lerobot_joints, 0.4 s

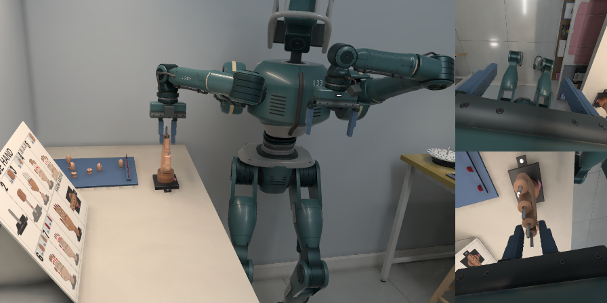R joints 101 -9 82 144 80 93 33, 178 -421 171, 12 2 -99, -20 98 -1, 26. L joints 116 25 -88 109 -63 94 -94, 350 45 280, 0 0 -100, 0 -100 0, 110. Torso joints 351. Base. Camera 1390 -327 586, -94 8 -34, 6 100 7
{"right_j1.pos": 101.0, "right_j2.pos": -9.0, "right_j3.pos": 81.6, "right_j4.pos": 144.2, "right_j5.pos": 79.8, "right_j6.pos": 92.7, "right_j7.pos": 32.9, "right_grip.pos": 23, "left_j1.pos": 116.4, "left_j2.pos": 24.8, "left_j3.pos": -87.8, "left_j4.pos": 108.9, "left_j5.pos": -63.0, "left_j6.pos": 94.5, "left_j7.pos": -94.3, "left_grip.pos": 100, "t1.pos": 351.2, "forward.pos": 0.0, "left.pos": 0.0, "turn_left.pos": 0.0}

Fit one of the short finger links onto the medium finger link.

{"right_j1.pos": 107.2, "right_j2.pos": -6.4, "right_j3.pos": 72.7, "right_j4.pos": 138.0, "right_j5.pos": 68.9, "right_j6.pos": 95.2, "right_j7.pos": 34.4, "right_grip.pos": 23, "left_j1.pos": 116.3, "left_j2.pos": 24.7, "left_j3.pos": -87.8, "left_j4.pos": 108.9, "left_j5.pos": -63.0, "left_j6.pos": 94.4, "left_j7.pos": -94.3, "left_grip.pos": 100, "t1.pos": 351.9, "forward.pos": 0.0, "left.pos": -0.1, "turn_left.pos": 0.0}
